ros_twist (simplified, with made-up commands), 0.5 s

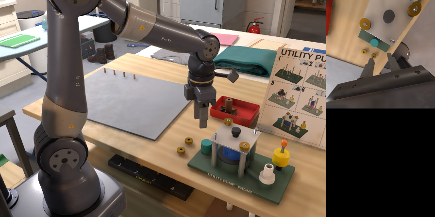R 384 -213 159, 0 -1 -100, -71 -71 1, 40. Base. Camera -275 -528 651, 70 47 -53, 54 -84 -4

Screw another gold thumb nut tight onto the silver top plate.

twist: {linear: {x: 0.011, y: 0.119, z: -0.158}, angular: {x: 0.01, y: 0.00, z: 1.99}}
gripper: {position: 0.040}
cmd_vel: {linear: {x: 0.000, y: 0.000}, angular: {z: 0.000}}
